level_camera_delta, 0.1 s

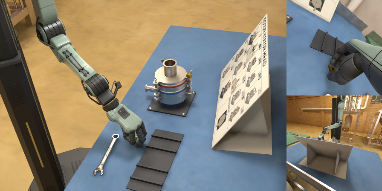R -141 1089 1112, 0 100 0, 81 0 -59, 27, tips 20 33 148, 31 80 150, 8 79 150, -13 49 80. Base. Camera 1110, -6 62 78, 100 9 0

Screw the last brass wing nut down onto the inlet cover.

R500503500500500500501t500500500i500500500m500501500r500500500 B500500500
